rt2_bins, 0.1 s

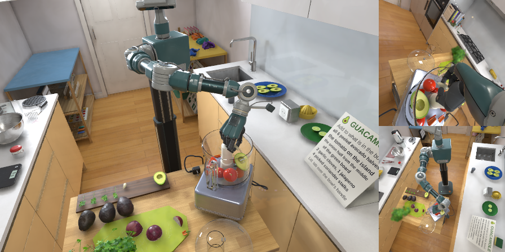R 683 -43 271, 0 0 -100, 36 -93 0, 3, tips 18 33 106, 19 58 108, 6 44 64, -10 42 57, -22 41 52. Base. Camera 1235 -526 886, -73 39 -56, 51 86 -7

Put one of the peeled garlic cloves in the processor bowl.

0 128 129 126 128 128 128 255 128 128 129 128 128 128 128 128 128 128 128 130 129 128 129 128 128 128
